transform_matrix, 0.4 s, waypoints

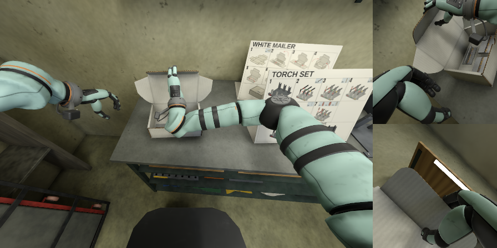R 600 53 224, 98 5 -18, 18 1 98, 28, tips 13 23 103, 18 66 105, 4 63 105. L 453 262 177, 8 -4 -100, -90 42 -8, 32, tips 13 -17 105, 18 -61 106, 3 -61 105. Base. Head 0 43. Camera 146 2 489, 63 0 -78, 0 -100 0
right matrix: -0.049 0.176 0.983 0.600 0.999 0.006 0.048 0.053 0.002 0.984 -0.176 0.224; gripper: 0.028; thumb: 0.013 0.023 0.103; index: 0.018 0.066 0.105; middle: 0.004 0.063 0.105
left matrix: -0.424 -0.903 0.077 0.453 -0.906 0.422 -0.036 0.262 0.000 -0.085 -0.996 0.177; gripper: 0.032; thumb: 0.013 -0.017 0.105; index: 0.018 -0.061 0.106; middle: 0.003 -0.061 0.105
base: 0.000 0.000 0.000
head: 0.000 0.750

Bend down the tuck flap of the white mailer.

right matrix: -0.042 0.171 0.984 0.590 0.999 0.012 0.041 0.052 -0.005 0.985 -0.172 0.214; gripper: 0.040; thumb: 0.013 0.013 0.105; index: 0.018 0.065 0.106; middle: 0.004 0.065 0.105
left matrix: -0.430 -0.899 0.084 0.454 -0.903 0.429 -0.033 0.262 -0.006 -0.090 -0.996 0.177; gripper: 0.031; thumb: 0.013 -0.017 0.104; index: 0.018 -0.061 0.105
